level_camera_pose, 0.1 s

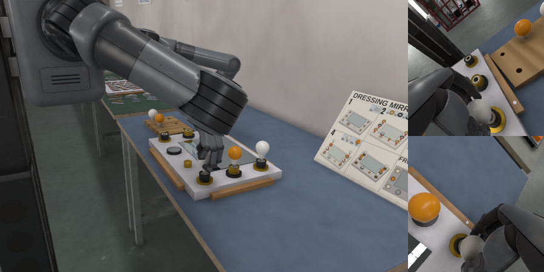R 9 399 840, -27 91 31, 43 40 -81, 40, tips 16 15 124, 26 72 125, 6 70 125, -13 42 57. L 32 398 1267, 9 99 5, 84 -11 53, 41, tips 16 -16 123, 26 -74 124, 6 -73 125, -14 -43 57. Base. Camera 507, 0 36 93, 100 -1 0
R502600460473591531543540419040t500500500i500500500m500500500r500500500 L508600567509599505584489553041t500500500i500500500m500500500r500500500 B500500500

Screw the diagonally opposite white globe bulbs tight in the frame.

R502600460470591528552540424046t500496500i500504500m500504500 L508600566509599507578489561046t499502500i500496500m500496500
